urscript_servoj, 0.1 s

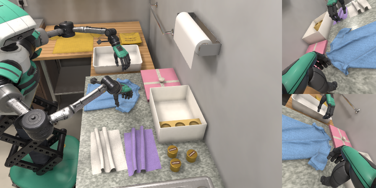R joints 86 53 -73 91 98 -61 -25, 573 -165 104, 3 3 -100, 53 85 4, 53, tips 15 12 125, 21 80 125, 4 80 125, -13 81 122, -27 83 110. L joints 89 50 -76 84 101 -61 -28, 592 172 100, 1 -3 -100, -54 84 -3, 52, tips 15 -14 125, 21 -80 125, 4 -81 126, -12 -81 122, -28 -82 109. Torso joints 231. Base. Camera 552 -1064 890, 11 76 -64, 99 -14 0
servoj([1.5027, 0.9300, -1.2752, 1.5915, 1.7172, -1.0612, -0.4328]) # right
rq_move(114) # right
set_thumb([0.015, 0.012, 0.125]) # right
set_index([0.021, 0.080, 0.125]) # right
set_middle([0.004, 0.080, 0.125]) # right
set_ring([-0.013, 0.081, 0.122]) # right
set_little([-0.027, 0.083, 0.110]) # right
servoj([1.5469, 0.8764, -1.3279, 1.4717, 1.7643, -1.0702, -0.4877]) # left
rq_move(118) # left
set_thumb([0.015, -0.014, 0.125]) # left
set_index([0.021, -0.080, 0.125]) # left
set_middle([0.004, -0.081, 0.126]) # left
set_ring([-0.012, -0.081, 0.122]) # left
set_little([-0.028, -0.082, 0.109]) # left
set_torso([0.231])
set_base([0.000, 0.000, 0.0000])

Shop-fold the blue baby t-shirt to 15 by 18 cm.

servoj([1.5023, 0.9160, -1.2727, 1.5694, 1.7234, -1.0673, -0.4519]) # right
rq_move(133) # right
set_thumb([0.015, 0.015, 0.125]) # right
set_index([0.021, 0.076, 0.125]) # right
set_middle([0.004, 0.076, 0.125]) # right
set_ring([-0.013, 0.077, 0.122]) # right
set_little([-0.027, 0.079, 0.109]) # right
servoj([1.5476, 0.8942, -1.3372, 1.5158, 1.7252, -1.0379, -0.4139]) # left
rq_move(139) # left
set_thumb([0.015, -0.017, 0.125]) # left
set_index([0.021, -0.075, 0.125]) # left
set_middle([0.004, -0.076, 0.126]) # left
set_ring([-0.012, -0.076, 0.122]) # left
set_little([-0.028, -0.077, 0.109]) # left
set_base([0.000, 0.000, -0.0001])
